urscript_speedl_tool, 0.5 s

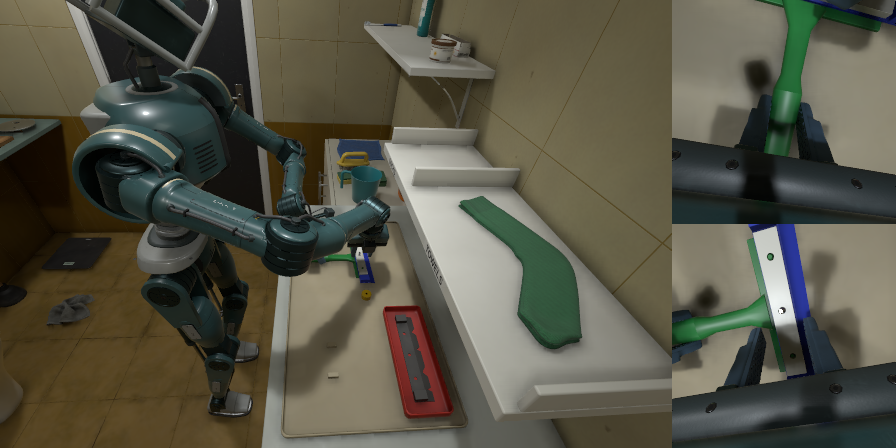R 113 650 665, -4 96 28, 99 1 11, 40. L -9 681 675, 41 91 5, 10 1 -100, 26. Base. Camera 704, 3 63 77, 100 -5 0

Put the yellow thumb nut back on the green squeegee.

speedl(in_tool([-0.181, -0.008, -0.062, 0.00, -0.45, -0.03]), a=5) # right
rq_move(162) # right
speedl(in_tool([0.000, 0.000, 0.000, 0.00, 0.00, 0.00]), a=5) # left
rq_move(255) # left
set_base([0.000, 0.000, 0.000])
